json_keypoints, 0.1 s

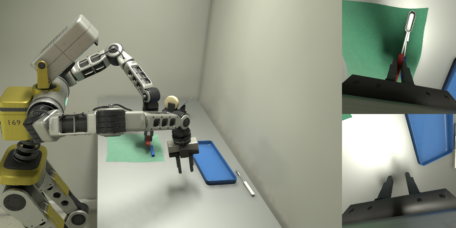R 569 -249 72, 21 -2 -98, 97 -10 21, 34. L 461 34 52, 0 1 -100, 99 -17 0, 12. Base. Camera 248 -1324 795, 20 89 -41, 98 -18 9
{"right": {"points": [543.5, -246.3, 189.5, 542.7, -246.3, 66.5, 595.0, -251.9, 77.9]}, "left": {"points": [460.1, 33.0, 172.0, 476.2, 31.1, 52.0, 444.9, 36.5, 51.9]}, "base": [0.0, 0.0, 0.000]}

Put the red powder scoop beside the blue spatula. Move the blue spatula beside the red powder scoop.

{"right": {"points": [556.1, -293.3, 193.6, 559.9, -293.9, 70.7, 611.6, -300.4, 84.1]}, "left": {"points": [448.9, 15.7, 152.4, 459.5, 15.1, 32.4, 439.2, 15.9, 32.4]}, "base": [0.1, 0.0, 0.000]}
